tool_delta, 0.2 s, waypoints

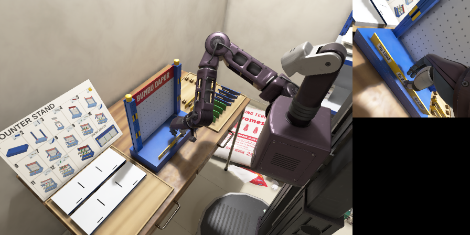R 11 783 658, 3 98 18, -91 -4 40, 15, tips 12 26 105, 17 53 105, 4 53 106, -11 53 102, -23 54 92. Base. Camera 873, 0 72 70, 100 0 0

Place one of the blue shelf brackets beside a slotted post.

R498500489500500500499t500500500i500501501m500500500r500500500l500500500
